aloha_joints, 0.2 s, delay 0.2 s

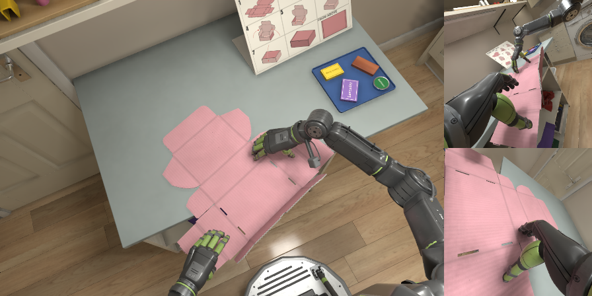R joints 43 28 -39 85 68 -72 -36, 526 -108 865, 1 3 -100, 39 92 3, 96, tips 14 -13 122, 21 106 124, 4 107 125, -13 107 122, -28 104 102. L joints -26 39 11 136 79 -53 -35, 318 175 911, 22 -40 -89, -59 67 -45, 87, tips 15 5 124, 21 -98 125, 4 -97 125, -12 -98 122, -27 -96 107. Torso joints 439. Base. Camera 215 116 1867, 38 -8 -92, -40 -91 -9
[-0.448, 0.673, 0.196, 2.365, 1.381, -0.923, -0.609, 0.91, 0.015, 0.005, 0.124, 0.021, -0.098, 0.125, 0.004, -0.097, 0.125, -0.012, -0.098, 0.122, -0.027, -0.096, 0.107, 0.746, 0.488, -0.684, 1.481, 1.190, -1.262, -0.623, 1.00, 0.014, -0.013, 0.122, 0.021, 0.106, 0.124, 0.004, 0.107, 0.125, -0.013, 0.107, 0.122, -0.028, 0.104, 0.102, 0.439, 0.000, 0.000, 0.000]

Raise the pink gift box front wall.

[-0.604, 0.581, 0.219, 2.281, 1.629, -0.877, -1.123, 0.90, 0.015, 0.005, 0.124, 0.021, -0.098, 0.125, 0.004, -0.098, 0.125, -0.012, -0.098, 0.122, -0.028, -0.099, 0.105, 0.745, 0.487, -0.685, 1.478, 1.188, -1.261, -0.623, 1.00, 0.016, -0.013, 0.122, 0.021, 0.107, 0.124, 0.004, 0.107, 0.125, -0.013, 0.107, 0.122, -0.028, 0.104, 0.102, 0.440, 0.000, 0.000, 0.000]
